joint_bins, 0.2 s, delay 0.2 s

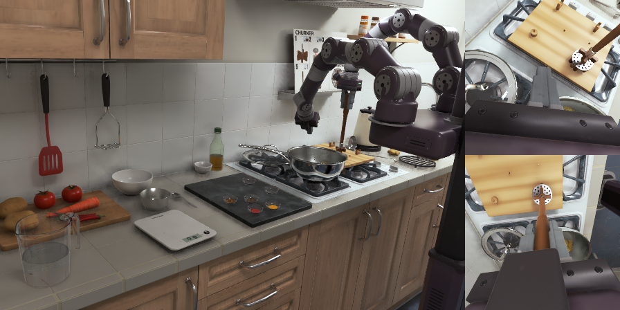R joints 7 29 27 73 0 51 79, 520 -248 305, -1 0 -100, -100 -7 1, 23. L joints -16 60 18 68 93 34 49, 588 -97 194, 30 -67 -68, -91 -41 1, 0. Torso joints 972. Base. Camera -563 1348 603, 72 -63 -29, -64 -77 6

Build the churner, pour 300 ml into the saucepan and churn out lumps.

128 128 128 128 128 128 210 39 128 128 128 128 128 128 128 0 128 128 128 128
